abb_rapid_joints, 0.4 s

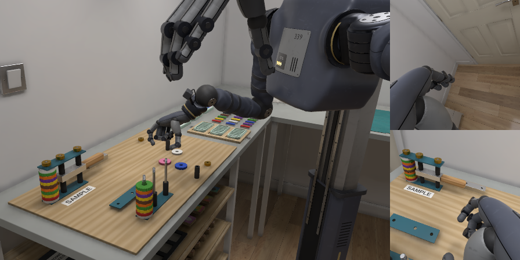R joints -17 21 -14 133 -10 -73 77, 418 -206 992, 32 35 -88, 74 -67 0, 36, tips 15 12 112, 15 82 113, 6 44 74, -10 40 66, -21 39 59. L joints 70 74 -30 107 79 -98 25, 480 414 1362, 0 0 -100, -100 0 0, 96, tips 15 12 123, 21 -106 124, 4 -106 125, -13 -107 122, -28 -104 102. Torso joints 870. Camera 623 767 1423, -29 -89 -35, -96 29 4
T_ROB_R: MoveAbsJ [-16.6,21.1,-14.1,132.9,-9.6,-72.7,77.3], vmax, fine, tool0;
T_ROB_R: g_MoveTo 35.8;
T_ROB_R: Set_thumb [15.0,12.2,111.9];
T_ROB_R: Set_index [15.1,82.0,112.9];
T_ROB_R: Set_middle [6.4,43.9,74.3];
T_ROB_R: Set_ring [-9.8,40.0,65.9];
T_ROB_R: Set_little [-21.1,38.6,59.2];
T_ROB_L: MoveAbsJ [70.3,74.4,-30.0,107.3,78.8,-97.8,24.8], vmax, fine, tool0;
T_ROB_L: g_MoveTo 96.0;
T_ROB_L: Set_thumb [15.1,12.0,123.1];
T_ROB_L: Set_index [21.1,-105.7,124.2];
T_ROB_L: Set_middle [4.0,-106.2,125.3];
T_ROB_L: Set_ring [-12.5,-106.9,121.5];
T_ROB_L: Set_little [-28.1,-104.4,102.2];
Set_torso [870.4];

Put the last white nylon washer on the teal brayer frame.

T_ROB_R: MoveAbsJ [-29.6,20.2,-1.9,133.7,-13.5,-67.6,86.1], vmax, fine, tool0;
T_ROB_R: g_MoveTo 35.5;
T_ROB_R: Set_thumb [14.9,12.1,111.9];
T_ROB_R: Set_index [15.0,82.5,112.8];
T_ROB_R: Set_middle [6.4,43.9,74.4];
T_ROB_R: Set_ring [-9.8,40.0,66.1];
T_ROB_R: Set_little [-21.6,38.9,58.3];
T_ROB_L: MoveAbsJ [70.2,74.4,-30.1,107.3,78.8,-97.7,24.8], vmax, fine, tool0;
